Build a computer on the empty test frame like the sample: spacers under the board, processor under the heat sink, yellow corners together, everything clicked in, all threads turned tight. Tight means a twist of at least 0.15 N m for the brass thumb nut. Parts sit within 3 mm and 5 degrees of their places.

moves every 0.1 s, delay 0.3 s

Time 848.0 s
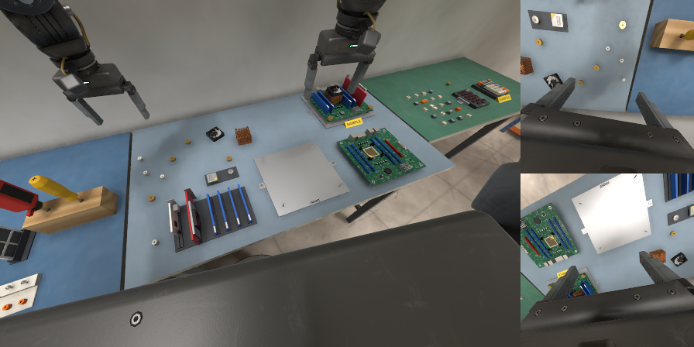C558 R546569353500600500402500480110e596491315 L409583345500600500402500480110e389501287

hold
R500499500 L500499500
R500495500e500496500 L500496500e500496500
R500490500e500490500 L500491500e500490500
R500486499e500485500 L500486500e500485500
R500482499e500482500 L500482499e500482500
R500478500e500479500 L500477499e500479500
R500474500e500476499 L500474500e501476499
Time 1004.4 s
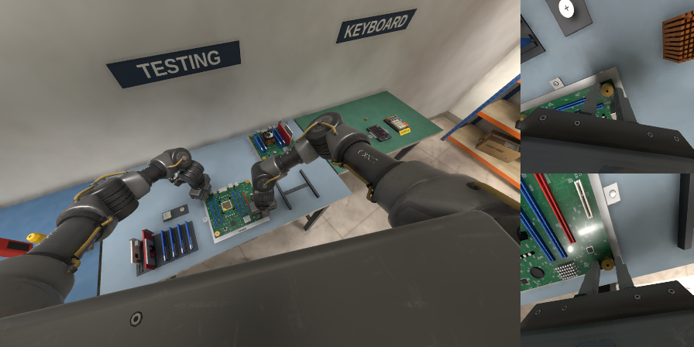C558 R505698319499600500595501532027e549589336 L436698342500600500520500598027e405605294

R501500500500439500500e498499500 L500500499500439500500
R500500500500438500500e500500500 L500500499500437500500
R500500500500439500500e502503499 L500500500500437500500
R500500500500439500500e501500500 L500501500500438500500
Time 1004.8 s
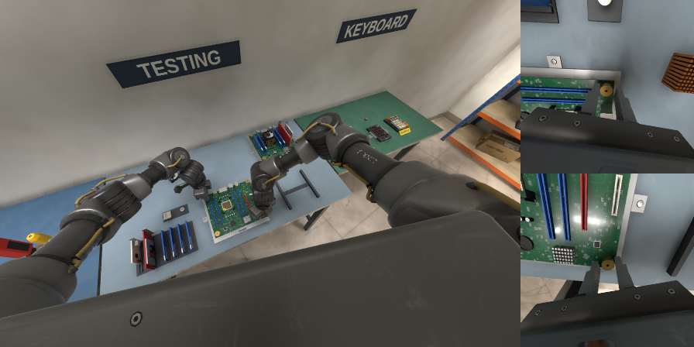C558 R505698319500600500565500576027e549589336 L436697342500600500467500595027e407608293

R501500500500438500500e500500500 L500500500500438500500
R500500500500438500500e501500500 L500500500500438500500
R500500499500438500500 L500500500500438500500
R500500500500439500500 L500500500500438501500
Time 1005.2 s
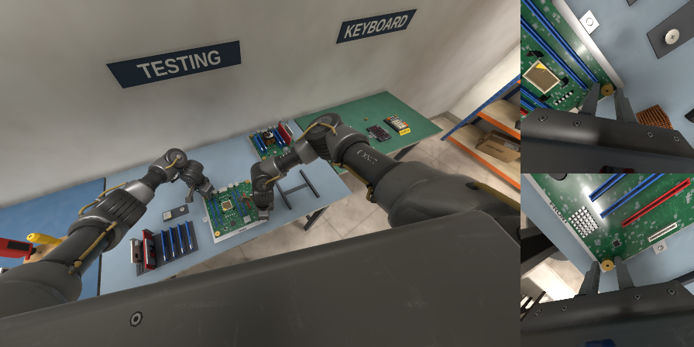C558 R505698319500600500473500596027e549589336 L436698342500600500403500523027e409614288

R500499500500447500487 L500500499500446500487
R500499500500487500500 L500500500500487500500
R500500500500532500500 L500500500500532500500
R500501500500557500500 L500500501501557500500
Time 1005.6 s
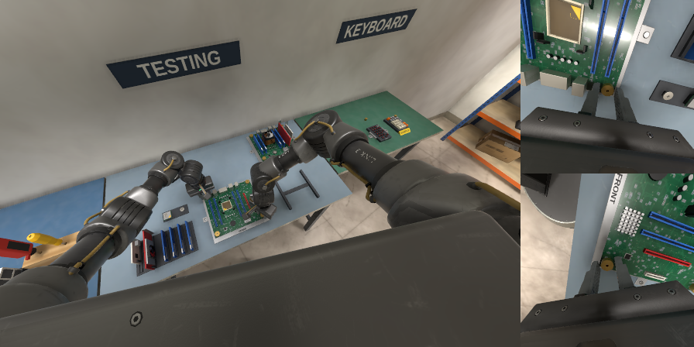C558 R505698319500600500413500550027e547586336 L436698342500600500414500448027e412618286

R500501501500562500500 L500500501500563500500
R500501500500562501500 L500500501500563500492
R500501500500562501500 L500500501500563500500
R500501500500562500490 L500500501501563500500e491486509
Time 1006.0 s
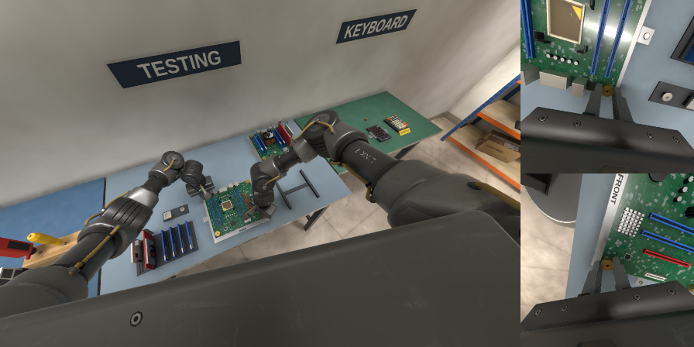C558 R505698319500600500433500574020e550590335 L436698342500600500403500477019e410616288

R500501500500562500500 L500500501501563500500
R500501499500562500500 L500500501500563500500
R500501499500562500500 L500500501500562500500
R500501499500562501500 L500500501500562500500
